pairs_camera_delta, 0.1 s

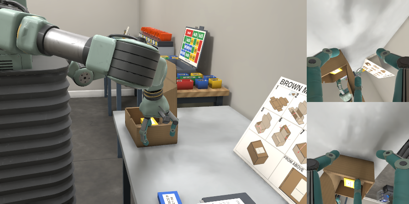R 8 102 1049, 5 82 57, -99 -2 11, 94, tips 0 -54 147, 47 27 147, -49 27 146. L 31 -55 1409, 49 82 -28, 79 -29 54, 92, tips 0 54 146, 47 -27 147, -47 -27 147. Base. Camera 478, 2 -96 -29

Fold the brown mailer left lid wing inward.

R: position x=-1 y=+10 z=+1 rotation rx=-2.2 ry=+0.1 rz=-0.4 grip=-15 thumb thumb_x=+0 thumb_y=+0 thumb_z=+0 index index_x=+0 index_y=+0 index_z=+0 middle middle_x=+10 middle_y=+0 middle_z=+2 | L: position x=-18 y=+1 z=-5 rotation rx=+2.3 ry=+2.8 rz=-8.9 grip=+1 thumb thumb_x=+0 thumb_y=+0 thumb_z=+0 index index_x=+0 index_y=+0 index_z=+0 middle middle_x=+0 middle_y=-1 middle_z=+0 | base forward=+0 left=+0 turn_left=+0.0
